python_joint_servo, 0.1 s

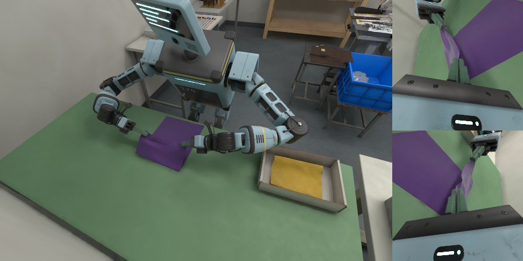R joints 85 53 -54 109 122 -60 -114, 472 -113 88, -9 90 -43, 52 41 75, 2. L joints 87 58 -59 120 114 -45 -100, 458 98 88, 6 -90 -44, -58 32 -74, 2. Torso joints 333. Base. Camera 903 394 751, -60 -31 -73, -41 91 -5
right.servo_j([1.489, 0.921, -0.939, 1.901, 2.133, -1.048, -1.984])
right.gripper.move(0.002)
left.servo_j([1.519, 1.007, -1.038, 2.086, 1.982, -0.793, -1.751])
left.gripper.move(0.002)
torso.move(0.333)
base.move(0.000, 0.000, 0.000)

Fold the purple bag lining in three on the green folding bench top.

right.servo_j([1.476, 0.941, -0.972, 2.002, 1.960, -1.058, -2.164])
right.gripper.move(0.000)
left.servo_j([1.524, 1.027, -1.091, 2.175, 1.790, -0.826, -1.886])
left.gripper.move(0.000)
